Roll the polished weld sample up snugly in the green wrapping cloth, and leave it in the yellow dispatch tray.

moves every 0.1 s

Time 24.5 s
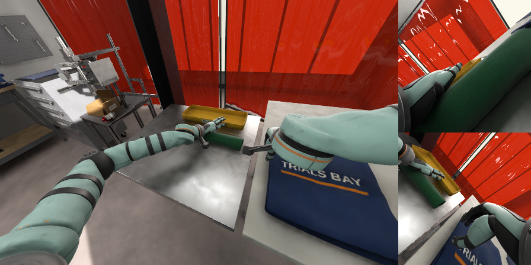C541 R544580315504599513533487593035t513516604i518563605m503563605e596516251 L511609370542588525448545428025t546413563i523379581m504371586e415574307

L493488485t499500499e489498495
L487493471t501500499e480502489
L483496464t498499500e475503486
L483498465t500499500e476503486
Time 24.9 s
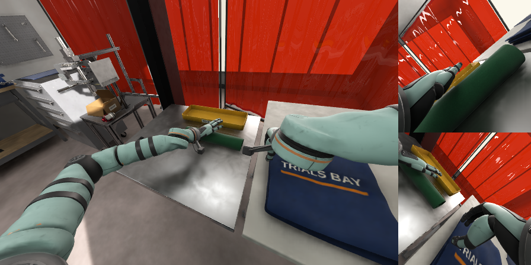C541 R544580315504599513533486593035t513516604i518563605m503563605e596516251 L506606360542587526448546428025t546413563i523379581m504371586e407574303

L490498478e486501491
L497499492e497500498
hold
L500499499500500500500
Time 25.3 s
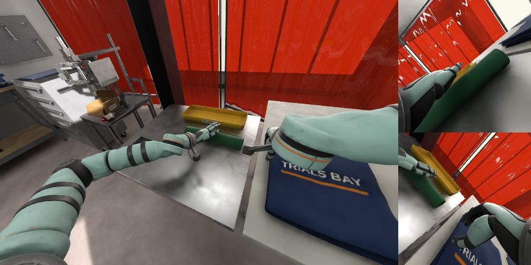C541 R544580315504599513533487593035t513516604i518563605m503563605e596516251 L503606355542587525448546428024t546412562i523379581m504371586e403574300

hold
L500499498
L500504498
L500509498
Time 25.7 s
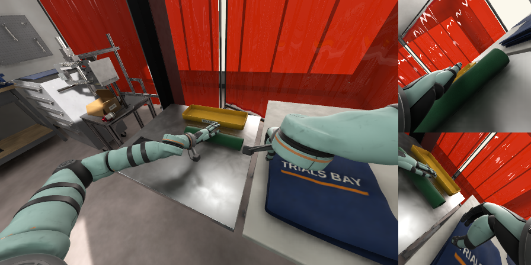C541 R544580315504599513533486593035t513516604i518563605m503563605e596516251 L503607354542587526448546428024t546412562i523379581m504371586e403575300

L500510499
L500509500
L504504506
L508500514
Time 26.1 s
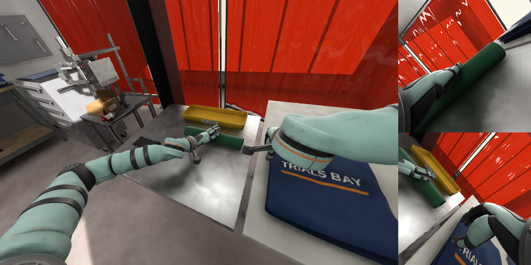C541 R544580315504599513533486593035t513516604i518563605m503563605e596516251 L503611356542587526448546428024t546412562i523379581m504371586e404578300

L513498522
L516498529500500500500
L517498534t500501501
L518499535t500501502
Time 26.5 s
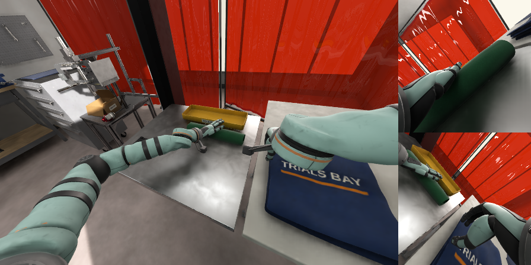C541 R544580315504599513533486593035t513516604i518563605m503563605e596516251 L510610369543587525448546428024t547412561i523379581m504371586e414576306

L517499533e532489516
L515500528e530489513
L511500521e524493509
L507500513e517496505
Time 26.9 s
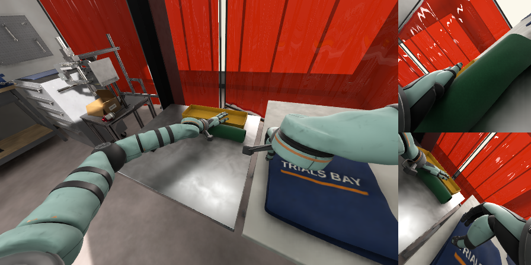C541 R544580315504599513533486593035t513516604i518563605m503563605e595516251 L516610381542587525448546428025t547413563i523379581m504371586e426571311

L503499506e510499502
L500497501e505500501
L500492499e501497501
L500485498e500493502
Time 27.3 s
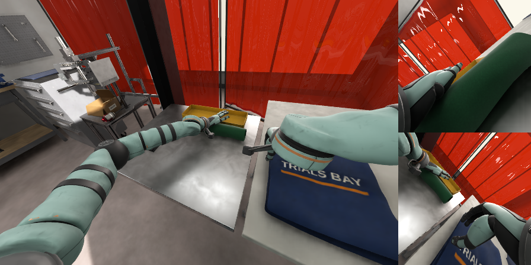C541 R544580315504599513533487593035t513516604i518563605m503563605e596515250 L517608383542587525448546428025t547413563i523379581m504371586e427569312

L497478493498497504500t500500499e498485503
L494473488494494509500
L492469484491491515500
L490468481489489519500
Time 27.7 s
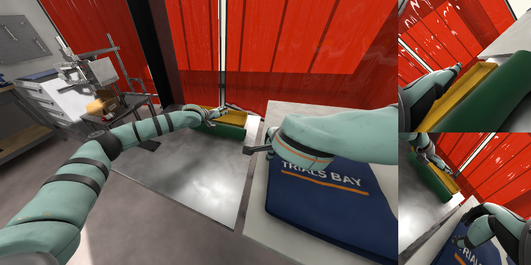C541 R544580315504599513533486593035t513516604i518563605m503563605e596515250 L514598379528593521450533420025t547413562i523379581m504371586e426559313

L490472482489490518500
L492477485491492515500
L496486491495495509500
hold
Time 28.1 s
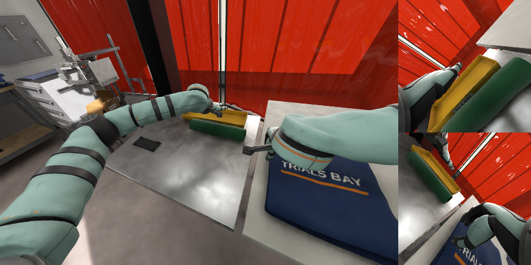C541 R544580315504599513533487593035t513516604i518563605m503563605e595515251 L510589373506599511455513412025t547413562i523379581m504371586e429548315

hold
hold
Li500500501
Lt509506504i499504505m500502502
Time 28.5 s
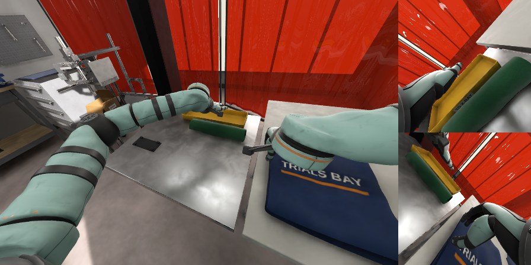C541 R544580315504599513533487593035t513516604i518563605m503563605e596515250 L510589373506599511455512411025t547413562i523379581m504371586e429548315

Lt519527517i497513513m500511509
Lt511552532i496522518m500522515
Lt482571537i497522515m500531515
Lt451573525i498519511m500525510
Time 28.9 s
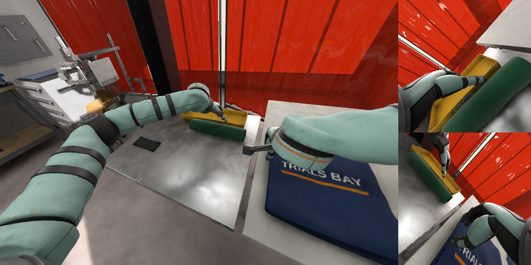C541 R544580315504599513533487593035t513516604i518563605m503563605e596515250 L510589373506599511455512411060t553473600i519402600m504399603e429548315

Lt455548510m500517504
Lt472526499
Lt489511497
L500500498t495498500i500504502m500504501
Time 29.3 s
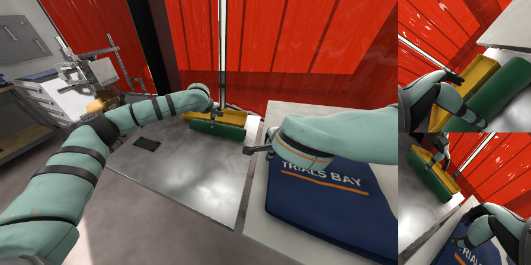C541 R544580315504599513533487593035t513516604i518563605m503563605e596515250 L510589373506599511455512411081t515509604i518410604m504410605e429548315

L499509498t497489501i500509502m500509501
L499519498500499500500t499485501i500512501m500512500
L500524498t500488500i500512500m500511500
L500523499t500491500i500510500m499511500
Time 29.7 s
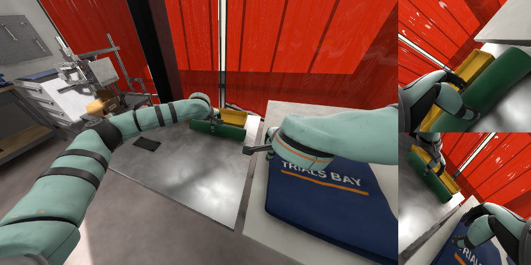C541 R544580315504599513533487593035t513516604i518563605m503563605e596515250 L510598373505599511456512411057t513494605i518425606m504423605e429552315

L501520500t500490500i500511500m499512500
L502515501t500494500i500510500m500511500
L501508501t500501500i500504500m500505500
Lt500492499m500503499
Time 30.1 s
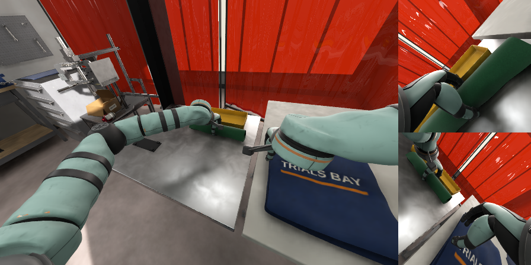C541 R544580315504599513533486593035t513516604i518563605m503563605e596516251 L510604374506599511456512411050t513493605i518430606m503430606e430556315

L500502500t501476496i499512498m500507498
Lt503463490i499522496m500512497
Lt503460487i499526494m501515497
hold
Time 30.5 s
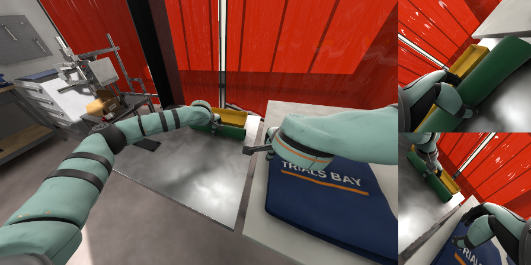C541 R544580315504599513533487593035t513516604i518563605m503563605e596515250 L510604374505599511456512411047t513489604i518430605m503429605e431556315

Lt504460487m501516497
Lt504460486i499527494m500517496
Lt504459485i499528493m500518496
hold
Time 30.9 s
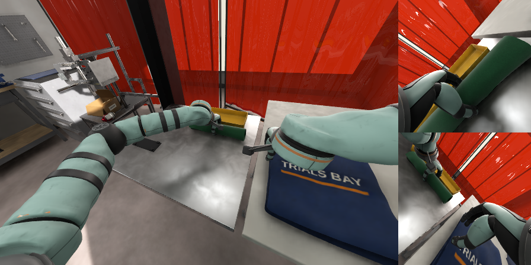C541 R544580315504599513533487593035t513516604i518563605m503563605e596515250 L510604374505599511456512411047t513489604i517430605m503429605e430556315

hold
L500488499t504459486
L500477500t504460486
L501470501t503460487i500527494
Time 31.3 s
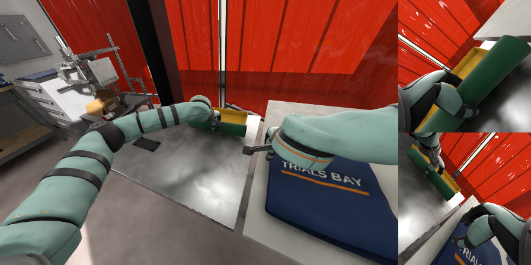C541 R544580315504599513533487593035t513516604i518563605m503563605e596515250 L510598374505599511456512411047t514490605i517430605m503430605e430554314

L501468501t503462488i500526495m501517497e505484501
L500472504t502463489i500525495m501516497
L500478510502500499500t502464489
L501485523505500498500i500524495
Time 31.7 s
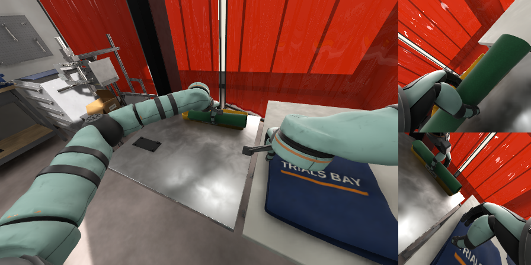C541 R544580315504599513533486593035t513516604i518563605m503563605e596515251 L511589379507599513456515411047t514490605i517430605m503430606e432549315

L502489535508500496500t502465490
L502493538509500496500t502466490m501515496
L501497536509500496500i500523496
L501503535509500496500
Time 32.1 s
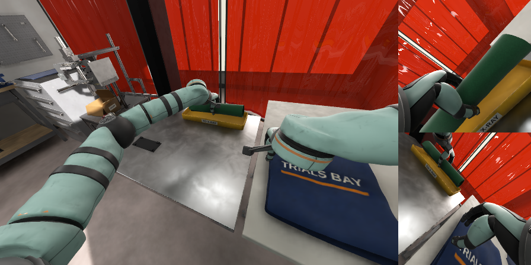C541 R544580315504599513533487593035t513516604i518563605m503563605e595515250 L512588396512596524457527414047t514490604i517430605m503430606e439552316

L502508534508500496500t502465490i500524495
L501509529507500497500t502463489i500525495m501516496
L501507521506500497500
L500503510
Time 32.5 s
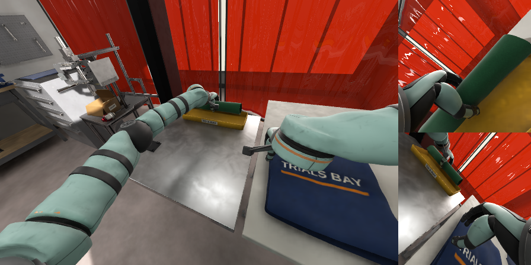C541 R544580315504599513533487593035t513516604i518563605m503563605e595515250 L512592408517593532458536417047t514490604i518430605m504430606e450556315

hold
hold
hold
hold
Li499524495
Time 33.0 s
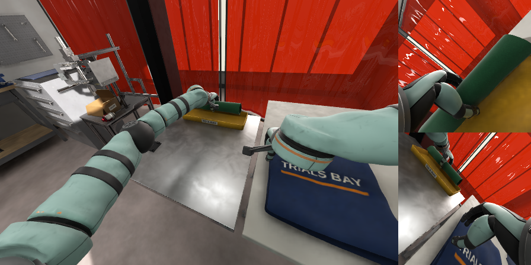C541 R544580315504599513533487593035t513516604i518563605m503563605e595515250 L512592409517593533458537417047t514490604i518430605m504430606e451557315

L500497496t502464489
L499497495
L499497495
hold
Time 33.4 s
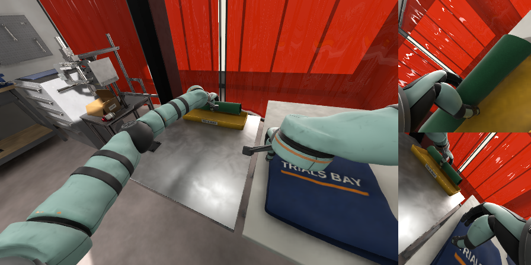C541 R544580315504599513533487593035t513516604i518563605m503563605e595515250 L512592409517593533459537417047t514490604i518430605m504430606e450557315

hold
L500505496
L500513496
L499515497
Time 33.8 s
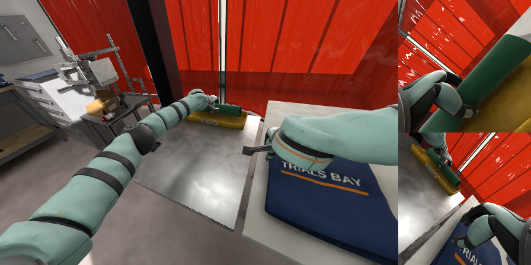C541 R544580315504599513533487593035t513516604i518563605m503563605e595515250 L512597409517593533458537417047t514490604i518430605m504430606e451559315

L498514496
L499510494
L498506492
L497503491
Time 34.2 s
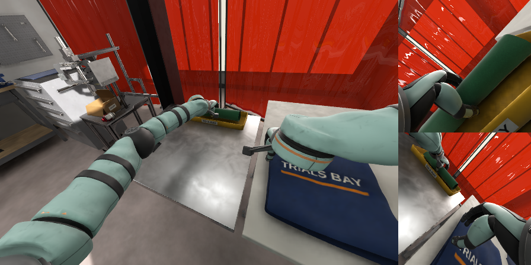C541 R544580315504599513533487593035t513516604i518563605m503563605e595515250 L512603407517593533459537417047t514490604i518430605m504430606e450562315

L497501493
L498499495
hold
hold
L500498497t502464490
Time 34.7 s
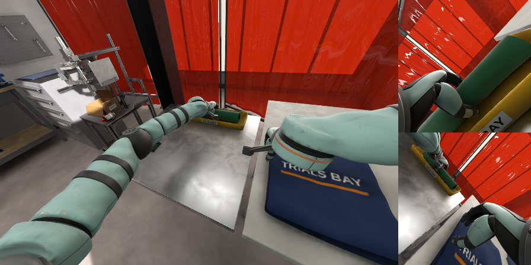C541 R544580315504599513533487593035t513516604i518563605m503563605e595515250 L511603407517593533458537417047t514490604i518430605m504430606e448563315

Lt501473495i499517498m500510498
Lt500493500i499504500m500501499
Lt499507500i500494500m500494500
Lt499509500i500493500m500493500
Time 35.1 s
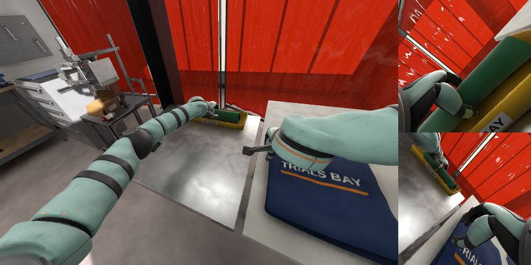C541 R544580315504599513533487593035t513516604i518563605m503563605e595516251 L511603407517593533458537417052t513491605i518427606m504427605e448563315

Lt499510500i500493500m500494500
Lt500509500i500497500m500498500
Lt500508499
Lt500508499i500501500
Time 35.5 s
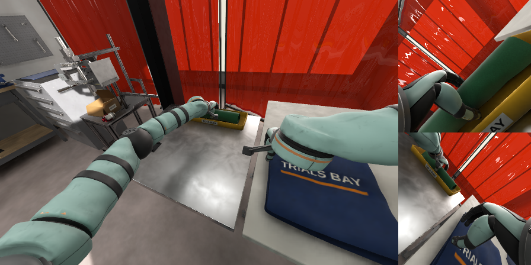C541 R544580315504599513533486593035t513516604i518563605m503563605e596516251 L511603407517593533458537417061t513496605i518423606m504423605e448563315

hold
Lt500507499
L499498498e502497501
L499494497e500496501
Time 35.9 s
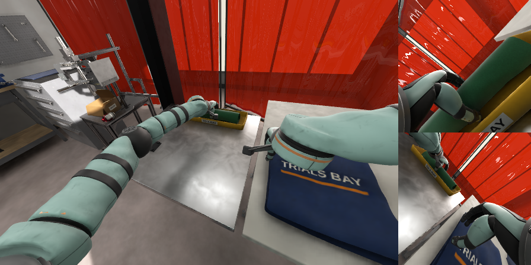C541 R544580315504599513533487593035t513516604i518563605m503563605e595515251 L511602406517593533458537417065t513501604i518423606m504423606e448561315

L498484495t500505499e495494501
L497473493501500500500t500499500
L496468490t500496501
L494467487t500495501
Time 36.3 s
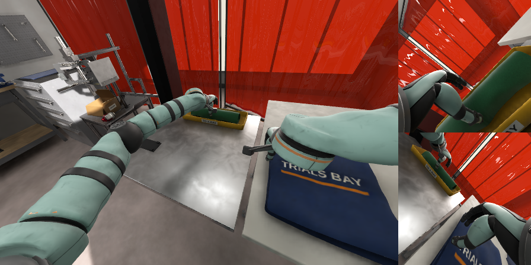C541 R544580315504599513533486593035t513516604i518563605m503563605e596515250 L510591404517593534459537417065t513501604i518423606m504423606e442557316

L485469482
L473471476t500498500
L460472469
L452472464e443480483
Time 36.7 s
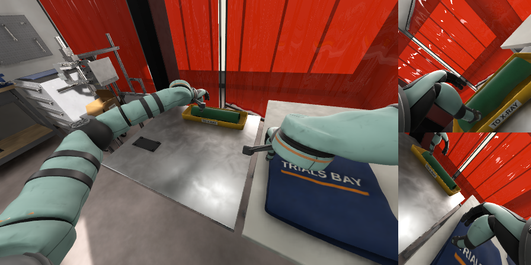C541 R544580315504599513533487593035t513516604i518563605m503563605e596515250 L496579393517592534459538417062t513498605i518423606m504423606e423551313

L454476467
L464482473
L480491485
L494497495
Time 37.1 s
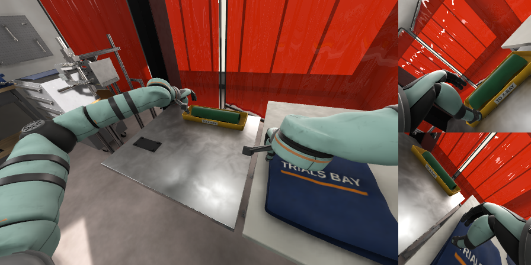C540 R544580315504599513533486593035t513516604i518563605m503563605e596516251 L483573384517593534459538417062t513498605i518423606m504423606e407544306

hold
hold
hold
hold
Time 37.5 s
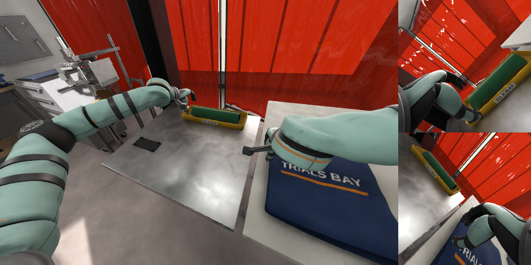C541 R544580315504599513533487593035t513516604i518563605m503563605e596516251 L483574384517593533458537417062t513498605i518423606m504423606e406544306

L501497499
L501497500
L501498500
hold
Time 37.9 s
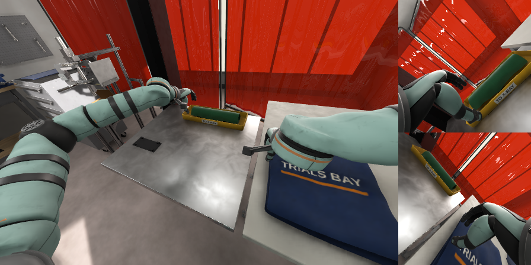C541 R544580315504599513533487593035t513516604i518563605m503563605e596516251 L483573384517593533458537417062t513498605i518423606m504423606e406544306

hold
hold
hold
hold
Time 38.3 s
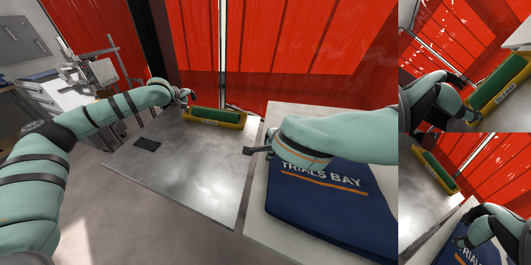C541 R544580315504599513533487593035t513516604i518563605m503563605e596516251 L483573384517593533458537417062t513498605i518423606m504423606e406544306

hold
hold
hold
hold
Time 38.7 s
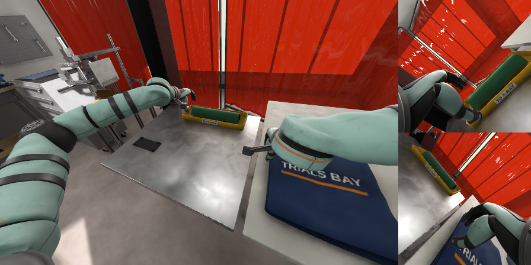C541 R544580315504599513533487593035t513516604i518563605m503563605e596516251 L483573384517593533458537417062t513498605i518423606m504423606e406544306

done
